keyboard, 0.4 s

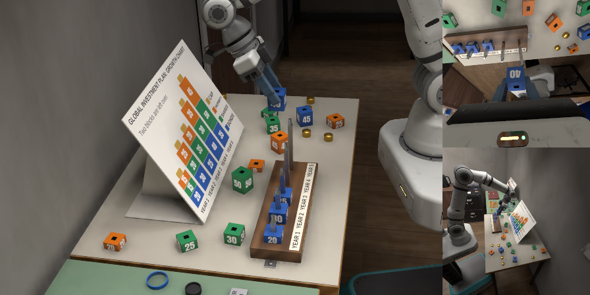R 69 617 1163, 49 86 -12, 25 -1 97, 35. Base. Camera 861, -5 54 84, 100 8 0

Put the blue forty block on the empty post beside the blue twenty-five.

> d12 f42 s36 q1 x35
